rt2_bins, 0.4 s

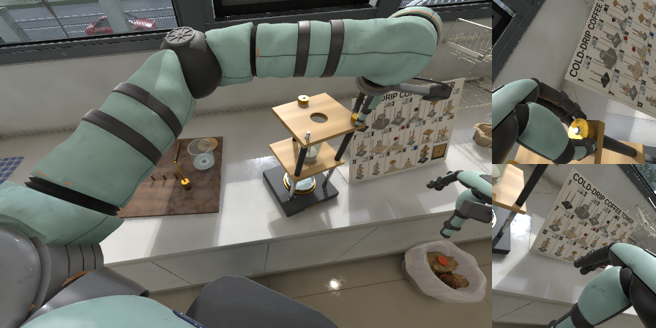R 398 -227 1053, 0 0 -100, 100 0 0, 81, tips 13 -10 103, 18 89 104, 3 90 105. L 557 -68 1101, 0 -1 -100, -100 2 0, 20, tips 13 -21 104, 20 -53 105, 4 -54 105. Base. Head 22 45. Camera 124 28 1383, 58 27 -77, 37 -93 -4

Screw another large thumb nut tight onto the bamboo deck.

0 128 128 128 128 128 128 0 128 128 128 128 128 128 128 128 128 128 128 124 127 128 111 241 128 122 125 127 131 126 128 131 126 128 128 128 128 128
